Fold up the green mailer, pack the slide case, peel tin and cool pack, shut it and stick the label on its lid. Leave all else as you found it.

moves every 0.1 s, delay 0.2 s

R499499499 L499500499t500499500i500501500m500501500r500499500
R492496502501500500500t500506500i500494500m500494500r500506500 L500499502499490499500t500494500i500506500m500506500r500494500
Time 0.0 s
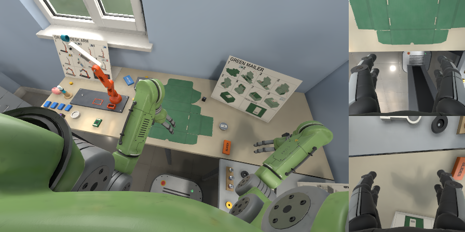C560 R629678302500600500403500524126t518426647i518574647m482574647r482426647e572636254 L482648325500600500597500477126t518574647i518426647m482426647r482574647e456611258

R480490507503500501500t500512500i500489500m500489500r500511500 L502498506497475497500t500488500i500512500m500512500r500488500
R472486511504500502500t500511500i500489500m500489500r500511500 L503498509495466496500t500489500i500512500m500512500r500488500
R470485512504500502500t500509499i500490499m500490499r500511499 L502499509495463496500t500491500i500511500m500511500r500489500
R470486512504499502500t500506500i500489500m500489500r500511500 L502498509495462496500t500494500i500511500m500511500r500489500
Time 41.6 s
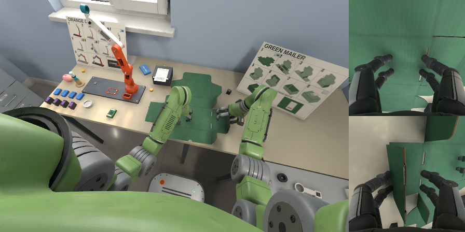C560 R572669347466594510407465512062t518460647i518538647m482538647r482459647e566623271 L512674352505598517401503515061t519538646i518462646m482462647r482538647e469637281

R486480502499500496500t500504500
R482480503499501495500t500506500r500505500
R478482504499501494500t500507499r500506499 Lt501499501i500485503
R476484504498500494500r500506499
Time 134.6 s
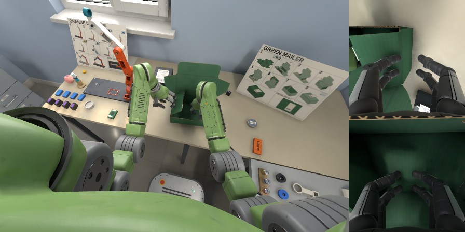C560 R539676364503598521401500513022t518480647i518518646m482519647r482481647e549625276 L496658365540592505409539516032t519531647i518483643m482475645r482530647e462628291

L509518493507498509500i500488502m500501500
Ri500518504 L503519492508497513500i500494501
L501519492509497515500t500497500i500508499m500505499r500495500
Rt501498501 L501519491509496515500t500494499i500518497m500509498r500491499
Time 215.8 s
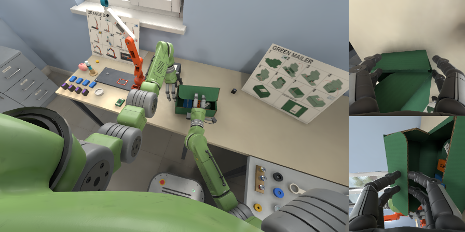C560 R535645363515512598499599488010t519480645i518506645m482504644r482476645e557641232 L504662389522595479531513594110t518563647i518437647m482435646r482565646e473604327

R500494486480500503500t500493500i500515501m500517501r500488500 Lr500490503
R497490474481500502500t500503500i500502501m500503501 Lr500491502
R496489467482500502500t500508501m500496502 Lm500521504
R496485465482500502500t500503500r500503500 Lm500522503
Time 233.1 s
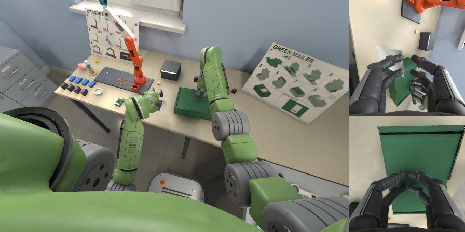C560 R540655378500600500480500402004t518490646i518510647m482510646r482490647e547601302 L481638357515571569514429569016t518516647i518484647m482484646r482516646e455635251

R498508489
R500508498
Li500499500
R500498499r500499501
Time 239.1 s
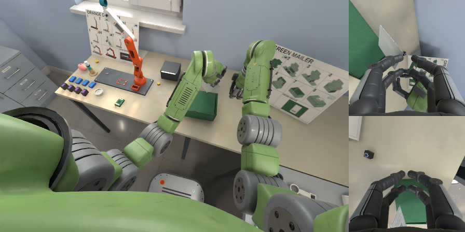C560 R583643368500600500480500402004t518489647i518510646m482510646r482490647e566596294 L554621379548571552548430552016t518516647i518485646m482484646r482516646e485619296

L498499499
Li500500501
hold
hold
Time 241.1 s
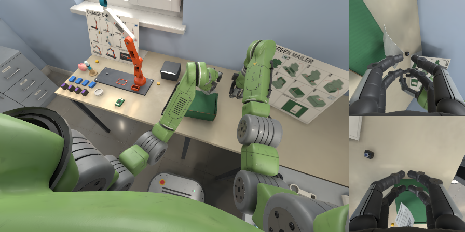C560 R582643368500600500480500402004t518489647i518510646m482510646r482490647e566596294 L549626374548569554546428552016t518516647i518485646m482484646r482516646e480624290

L488507487501500499500
L489508487
L489510488501500499500i500499500
L490509489
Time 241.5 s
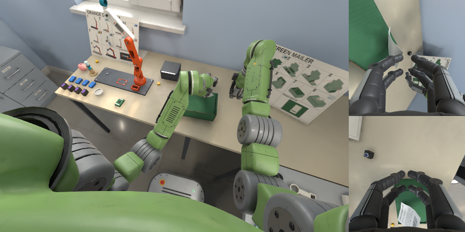C560 R582643368500600500480500402004t518489647i518510646m482510646r482490647e566596295 L545628368549568555545426550016t518516647i518484647m482484646r482516646e475628284

L493506493
hold
Li500500499
hold
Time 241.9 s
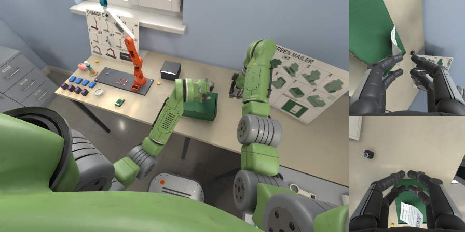C560 R582643369500600500480500402004t518489647i518510646m482510646r482490647e566596295 L541632365550567556544425550017t518516647i518484647m482484646r482516646e471631279

hold
hold
L499499498
L498500494
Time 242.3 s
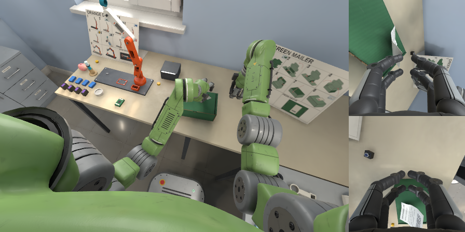C560 R582643368500600500480500402004t518489647i518510646m482510646r482490647e566596295 L541632365550567555544426550017t518516647i518484646m482484646r482516646e471631278

L496502490
L494506488
R497499499 L492509489501500499500i500500501
R485499502 L491511491
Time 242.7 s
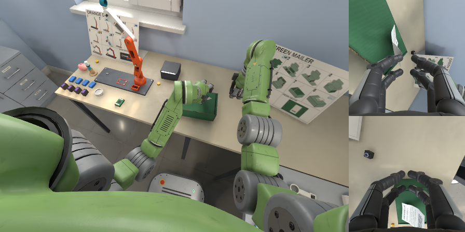C560 R582643368500600500480500402004t518489647i518510646m482510646r482490647e566596294 L540632362550567556544426550017t518516647i518484646m482484646r482516646e470632277

R473500506 L490512493
R467500508 L490514493i500501500
R466499509 L491514493
R466499508 L492514494501500499500
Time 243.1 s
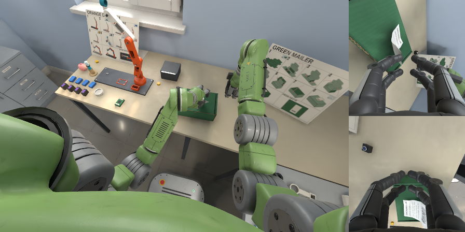C560 R575643370500600500480500402004t518489647i518510646m482510646r482490647e563596296 L537637359550566556544425549017t518516647i518484647m482484646r482516646e465634271

R467500508 L493515495
R467500508 L494515495
R468500508 L494514495501500500500
R470503507 L496508497
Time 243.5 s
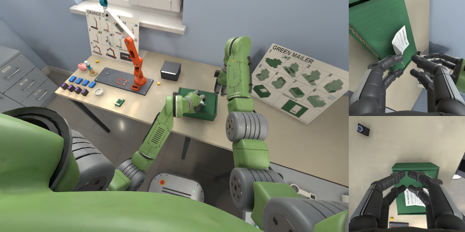C560 R561643374500600500480500402004t518489647i518510646m482510646r482490647e557596298 L534644357551565556543424549016t518516647i518484647m482484646r482516646e461636266

R472506505 Li500500499
R475509503
R477510503
R478511502
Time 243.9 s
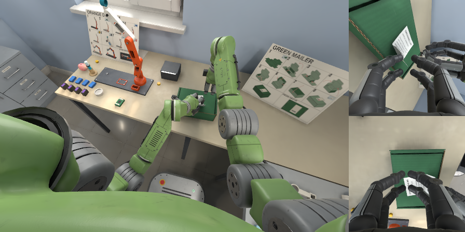C560 R548645377500600500480500402004t518489647i518510646m482510646r482490647e552596301 L532647356551564557543424548016t518516647i518485646m482484646r482516646e459637263

R480511502
R487507501
Li500499501
hold
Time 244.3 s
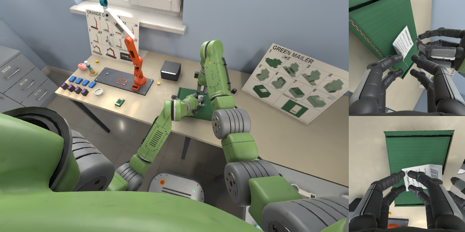C560 R539650379500600500480500402004t518489647i518510646m482510646r482490647e547598303 L532647356551565557543424548016t518516647i518484646m482484646r482516646e459637263

hold
hold
hold
R501499499 L501500499
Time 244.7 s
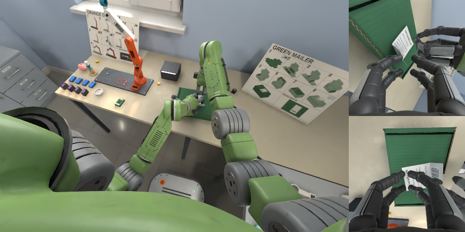C560 R539651379500600500480500402004t518489647i518510646m482510646r482490647e547599303 L532647356551565557543424548017t518516647i518483647m482484646r482516646e459637263

Li500501500
hold
hold
R501500503 L500499502501500499500
R502501507 L500499505502500498500
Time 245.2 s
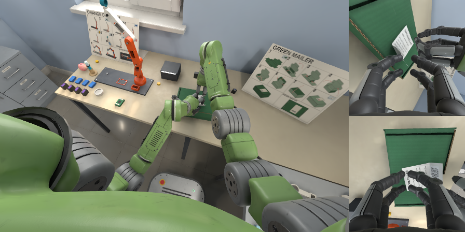C560 R540650379500600500480500402004t518489647i518510646m482510646r482490647e547599303 L533647356551565557543424548016t518516647i518484647m482484646r482516646e459637263

R502501509 L500499506502500498500
R502501509 L500500506503500498500e501505502
L501500506503500498500
L501500506502500498500
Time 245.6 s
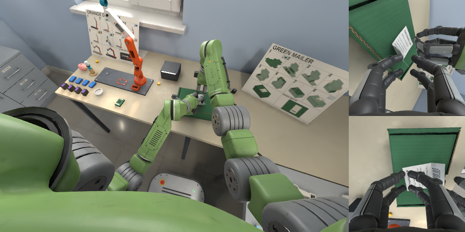C560 R540651382500600500480500402004t518489647i518510646m482510646r482490647e547597305 L533647358552562558542422547016t518516647i518484647m482484646r482516646e459637263

R500499499 Li500500499
L500499500501500499500
hold
Li500499500
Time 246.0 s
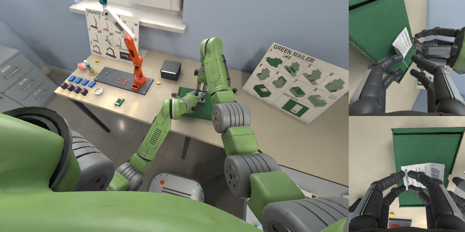C560 R540650383500600500480500402004t518489647i518510646m482510646r482490647e547595306 L533646361554559560540420544016t518516647i518484647m482484646r482516646e459637264

hold
hold
R499502498 L499501499
R497506498 L498501500501500499500i500499501
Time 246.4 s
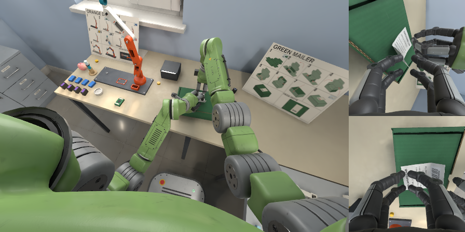C560 R540650383500600500480500402004t518489647i518510646m482510646r482490647e547595307 L533646361554559560539419544016t518516647i518484646m482484646r482516646e459638264

R495509498 L497502501
R495509499 L496501501
R496509499 L497499501501500500500
R497508499
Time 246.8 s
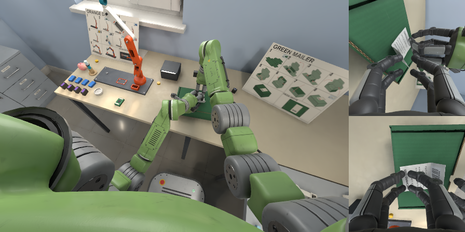C560 R539653383500600500480500402004t518489647i518510646m482510646r482490647e546597306 L532646361554558561538418543017t518516647i518484647m482484646r482516646e459641264

R499507498
R500507498 Li500501500
R500508498
hold
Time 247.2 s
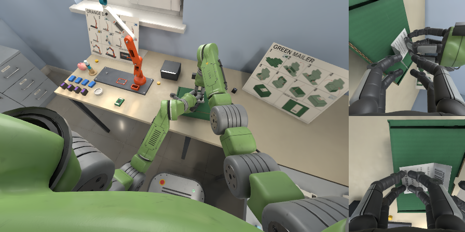C560 R538656383500600500480500402004t518490647i518510646m482510646r482490647e546598306 L532646362554557561538418543019t518516647i518482647m482484646r482516646e460642264

hold
hold
Rr500498500 L500501499499500500500
Rr500497501 L499503496498500501500
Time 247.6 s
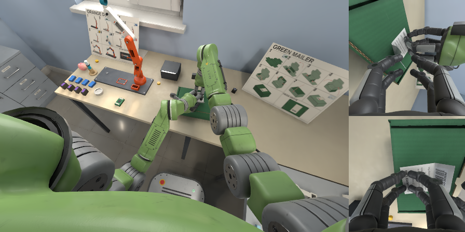C560 R538656384500600501480501402003t518491646i518510646m482510646r482491646e546599307 L532646362554557561538418543017t518516647i518484647m482484646r482516646e460642265

L499505495497500502500
Rm500500501 L499506494497500503500
L499505494497500503500
Rt500498501 L499502493
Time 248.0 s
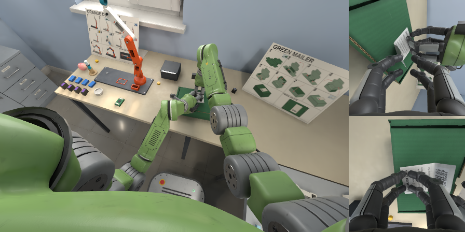C560 R538656384500600501480501402003t518491646i518510646m482510646r482491646e546598307 L531647361554560560539420545017t518516647i518484647m482484646r482516646e460642265

R500507497499500500500 L499499493
Rr500497501 L498498493
L498498494
hold
